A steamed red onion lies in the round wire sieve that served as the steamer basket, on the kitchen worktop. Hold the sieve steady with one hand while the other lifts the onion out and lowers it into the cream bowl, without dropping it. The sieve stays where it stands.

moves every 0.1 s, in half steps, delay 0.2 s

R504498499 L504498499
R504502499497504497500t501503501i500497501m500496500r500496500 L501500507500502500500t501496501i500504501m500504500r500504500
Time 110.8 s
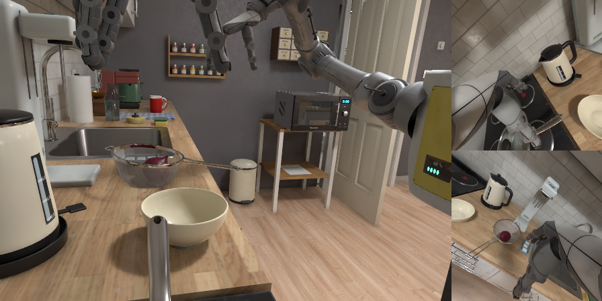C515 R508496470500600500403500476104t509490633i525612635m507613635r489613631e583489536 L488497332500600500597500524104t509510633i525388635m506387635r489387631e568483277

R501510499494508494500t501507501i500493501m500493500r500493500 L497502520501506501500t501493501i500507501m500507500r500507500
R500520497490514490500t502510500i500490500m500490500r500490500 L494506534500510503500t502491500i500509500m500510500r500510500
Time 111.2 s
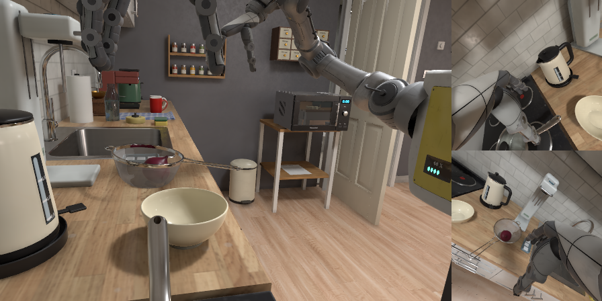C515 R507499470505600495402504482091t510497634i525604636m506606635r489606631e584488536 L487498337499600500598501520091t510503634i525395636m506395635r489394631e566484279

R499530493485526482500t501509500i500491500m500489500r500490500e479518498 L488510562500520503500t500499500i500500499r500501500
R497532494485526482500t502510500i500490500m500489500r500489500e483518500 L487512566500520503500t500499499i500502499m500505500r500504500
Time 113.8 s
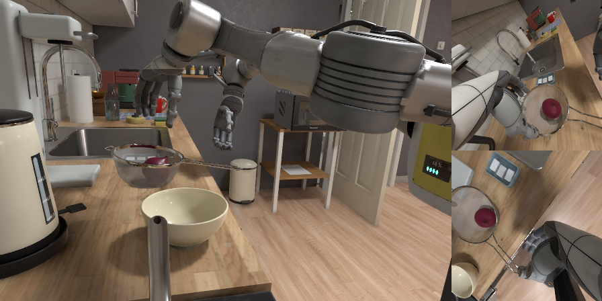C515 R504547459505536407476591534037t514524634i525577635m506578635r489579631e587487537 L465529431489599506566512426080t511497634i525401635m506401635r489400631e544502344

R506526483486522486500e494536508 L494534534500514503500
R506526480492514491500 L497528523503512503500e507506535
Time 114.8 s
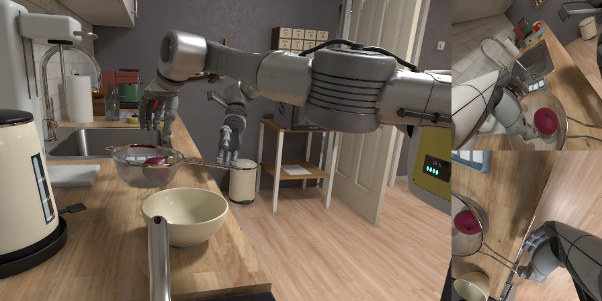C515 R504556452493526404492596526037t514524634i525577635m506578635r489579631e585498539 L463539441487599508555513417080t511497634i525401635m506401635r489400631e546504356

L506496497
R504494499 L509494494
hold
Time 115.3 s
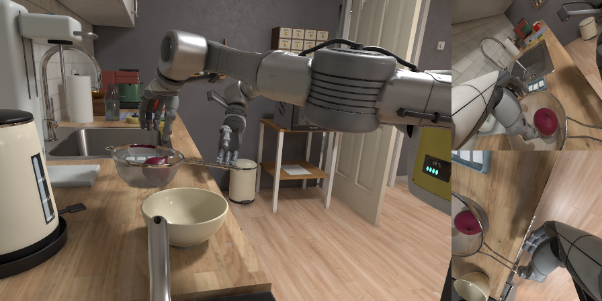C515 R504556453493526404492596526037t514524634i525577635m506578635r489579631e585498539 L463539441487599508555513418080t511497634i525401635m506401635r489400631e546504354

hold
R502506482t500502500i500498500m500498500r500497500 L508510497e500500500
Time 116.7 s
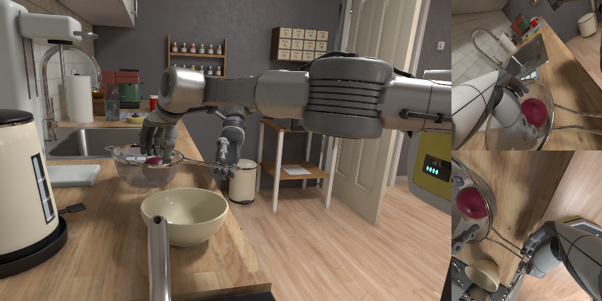C515 R502559437494512401491599512011t516534634i525562636m506562635r489562631e578517539 L462557441487599508555513417080t511497634i525401635m506401635r489400631e545507355

Rm500495500r500495500 L501518499e504506518
Rt501505500 L501514499e503510517
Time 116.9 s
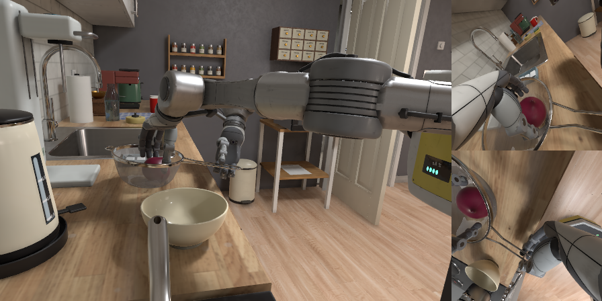C515 R502559436494512401491599513006t516536634i525559636m506559635r489559632e578517539 L462560441487599508555513417080t511497634i525401635m506401635r489400631e546507356

Rt501505498i499496498m500499499r500496500 L503514497
Rt501513495i498493497m500498498r500497499 L504508499
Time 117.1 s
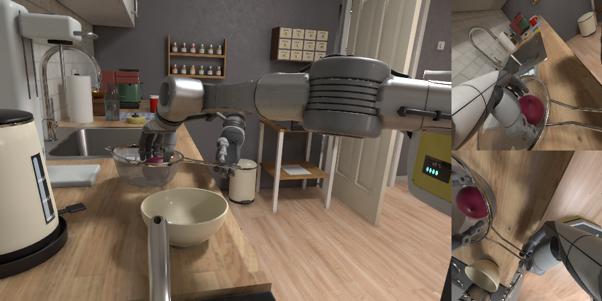C515 R502559437494512401491599513003t516537635i525557636m506557636r489557632e578517539 L462562442487599508555513417080t511497634i525401635m506401635r489400631e546508357

Rt502520493i498489496m500495497r500496498
Rt502521492i498489495r500495498
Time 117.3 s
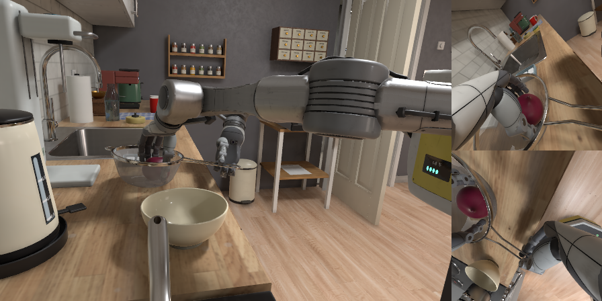C515 R502559437494512401491599513002t516538635i525556636m506557635r489556632e578517539 L461564442487599508555513418080t511497634i525401635m506401635r489400631e546508357

Rt502520492m499494497
Rt502520492i497489495
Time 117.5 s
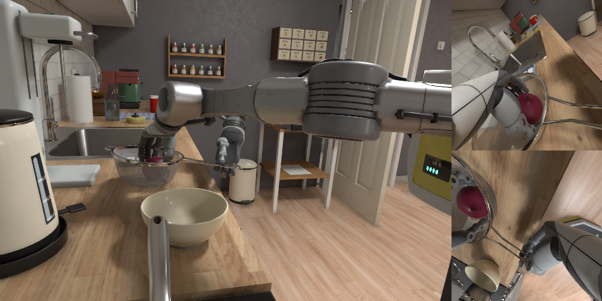C515 R502559436494512401491599513000t517539634i525555636m507556635r489556632e578517539 L461564442487599508555513417080t511497634i525401635m506401635r489400631e546509357

Rt502520493 L506498497
R503498497t502520493m500495498
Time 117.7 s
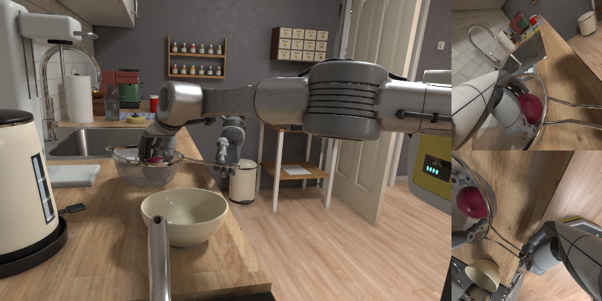C515 R502559437494512401491599513000t517539634i525555635m506556635r489556632e578517539 L461564442487599508555513417080t511497634i525401635m506401635r489400631e546509357

R503500497t502520493
Rt502520493r500495498
Rt502520493
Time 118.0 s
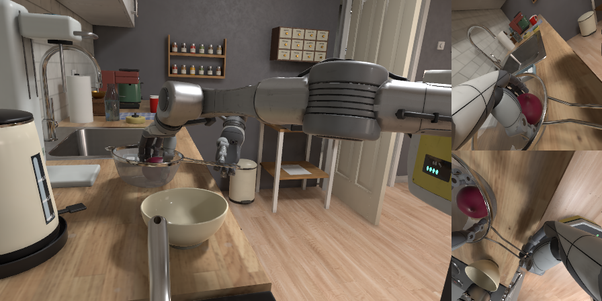C515 R502559436494512401490599512000t517539634i525555635m506556635r489556632e578518539 L461564442487599508555513418080t511497634i525401635m506401635r489400631e546509357

Rt502520493r500494497
Rt502520493
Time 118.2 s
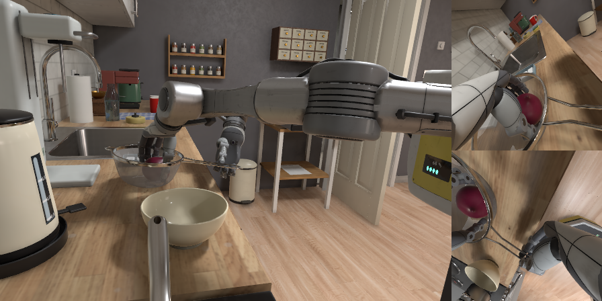C515 R502559436494512401490599512000t517539634i525555635m506556635r488556632e578518539 L461564442487599508555513418080t511497634i525401635m506401635r489400631e546509357

Rt501520493 Lt501497500i500503500m500504500r500504500
Rt501521492r501495498 Lt501495500i500505500m500505500r500505500
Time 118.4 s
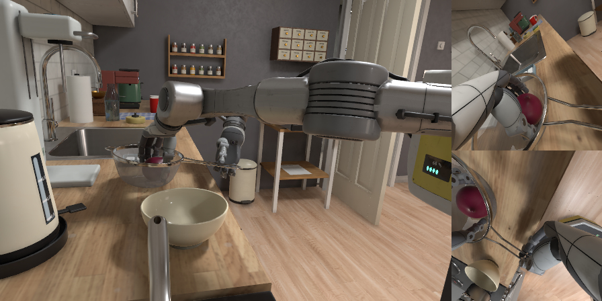C515 R502559436494512401490599512000t517539634i525555635m506556635r488555632e578518539 L461564442487599508555513418080t511497634i525401635m506401635r489400631e546509357

Rt501521492 Li500505500m500505500r500505500
Rt501521492m500496498 Lt501495500i500505500m500505500r500505500
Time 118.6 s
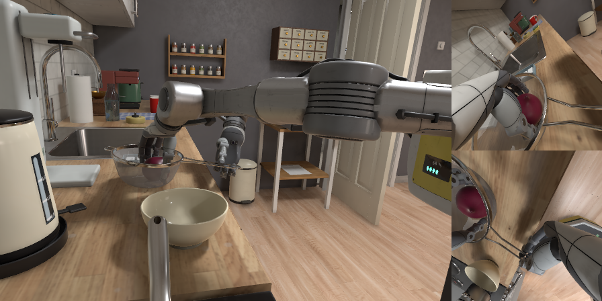C515 R502559436494512401490599512000t517539634i525555635m506556635r488555632e578518539 L461564442487599508555513418074t511495634i525404635m506404635r489404631e546509357

Rt501520493i497490496 Lt501496500i500505500m500505500r500505500
Rt501520493 Lt500501500i500505500m501500500r500505500
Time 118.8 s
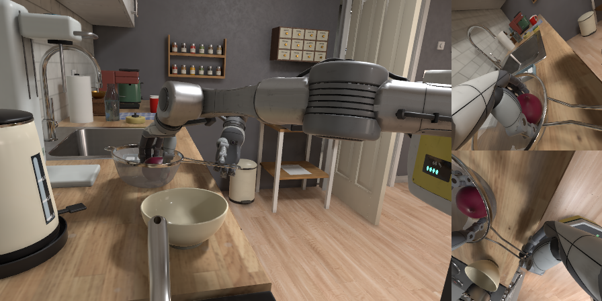C515 R502559436494512401490599512000t517539634i525555635m506556635r489555632e578518539 L461564442487599508555513417070t512493634i525407635m506406635r489406631e546509357

Rt501520493 Lt500501500i500505500m500499500r500505500
Rt501520493r500494497 Lt500496500i500501500m500501500
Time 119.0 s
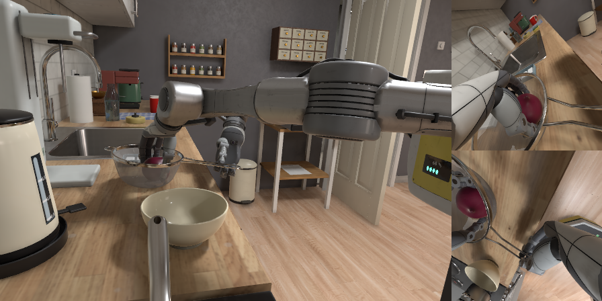C515 R502559436494512401490599512000t517539634i524555635m507556635r489555632e578518539 L461564442487599508555513417068t512493634i525410635m507407635r489410631e546509357

Rt501520492 Lt501489500i500503500m500503500
Rt501520492 Lt501483500i500505500m500505500
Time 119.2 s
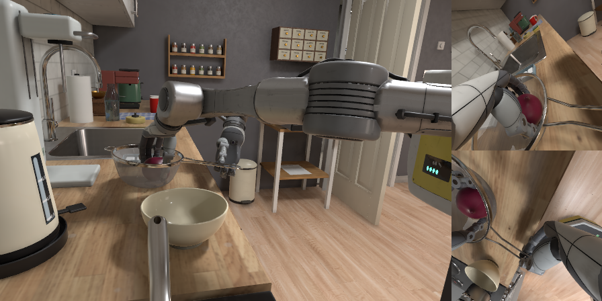C515 R502559436494512401490599512000t517539634i524555635m507556635r489555632e578518539 L461564442487599508555513417068t511493634i525411635m507406635r489412631e546509357

Rt501520492i499490496 L506484497t501483499i499507499r500502500
Rt501520493 L509462494t501484499i499508499m500506499
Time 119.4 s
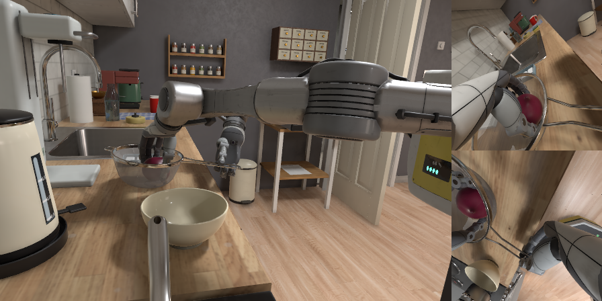C515 R502559436494512401490599513000t517539634i524555635m507556635r489555632e578518539 L461564442487599508555513417066t512491634i525411635m507407636r489412631e546509357

Rt501520493r500495498 L513436485t501485499
Rt501521492 L517416469t501485499
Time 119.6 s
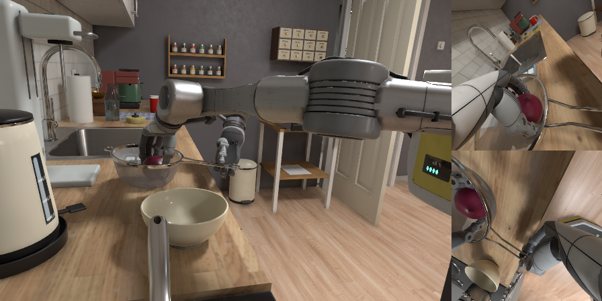C515 R502559436494512401490599512000t517539634i525555635m507556635r489555632e578518539 L462560442487599508555513417065t512491634i525411635m507407636r489411631e546506356

Rt501521492 L524412453500502497500t501485499e499444448
Rt501521492 L530418437499502496500t501485499
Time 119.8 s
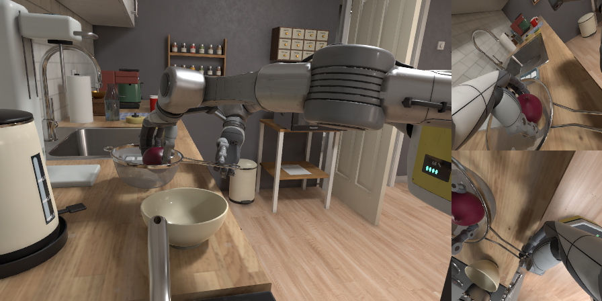C515 R502559436494512401490599512000t517539634i525555635m507556635r488555632e578518539 L463552439487599508555514418065t512491634i525411635m507407635r489412631e545501350

Rt501520492 L536430422497500494500t501485499
Rt501520492r501494497 L541444411497500494500t501484499
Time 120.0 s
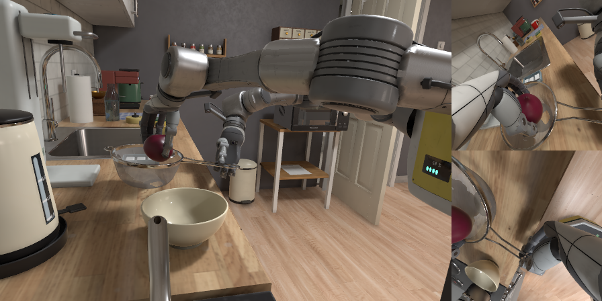C515 R502559436494512401490599512000t517539634i525555635m507556635r488555632e578518539 L466543432488599507554512417065t512491634i525411635m507407635r489412631e545494342

Rt501520493 L543460404497500494500t501484499e513466405
Rt501520493 L543474401496500493500t501484499e517470412
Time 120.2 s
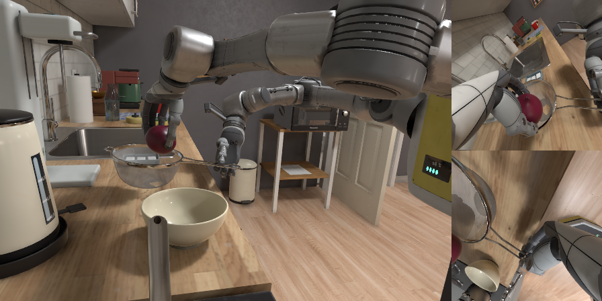C515 R502559436494512401490599512000t517539634i525555635m507556635r488555632e578518539 L470537423490599506555511417065t512491634i525411635m507407635r489412631e546489331

Rt501520493r500495497 L543486401496500490500t501484499e522482414
Rt501521492 L544494400497500492500t500484499e523492412
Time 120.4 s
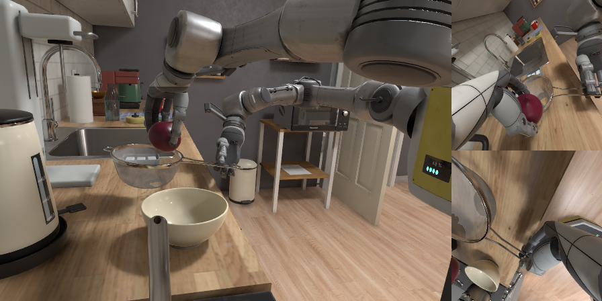C515 R502559436494512401490599513000t517539634i525555635m507555635r489555632e578518539 L474535412491600505555509417065t512491634i525411635m507407635r489412631e548485320

Rt501521492 L543504398496500493500t500484499e527500414
Rt501521492r500496498 L543512398496502493500t500484499e529502421
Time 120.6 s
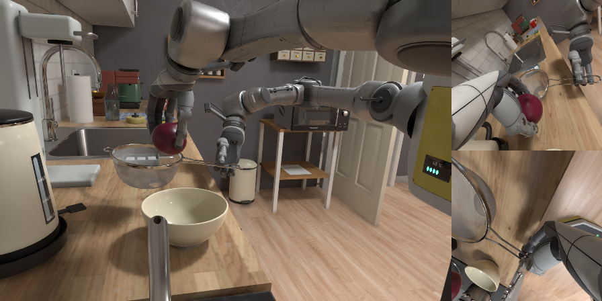C515 R502559436494512401490599512000t517539634i525555635m507555635r489555631e578518539 L479534401494600504555507417065t512491634i525411635m507407635r489412631e551483309

Rt501521492 L540520404497502492500t500484499
Rt501521492 L537528412497500492500t500484499
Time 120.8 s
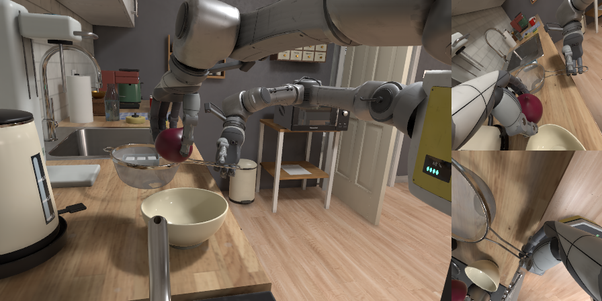C515 R502559436494512401491599513000t517539634i525555635m507555635r489555631e578518539 L483536390496600502555504417065t512491634i525411635m507407635r489412631e555483299

Rt501520492 L530532431496500493500t500484499
Rt501520492 L521530453t500484499
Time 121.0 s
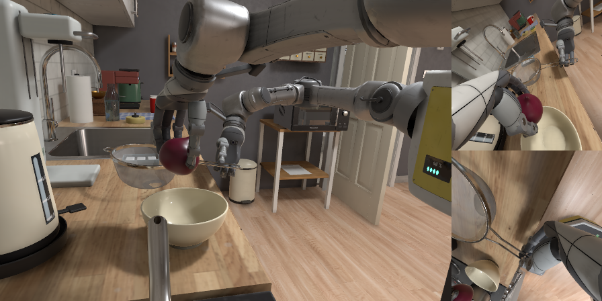C515 R502559436494512401491599513000t517539634i525555635m507556635r489555631e578518539 L487539381498600502555502417065t512491634i525411635m507407635r489412631e558485291

Rt501520492 L513520473t500484499
Rt501520493 L507508487t500484499
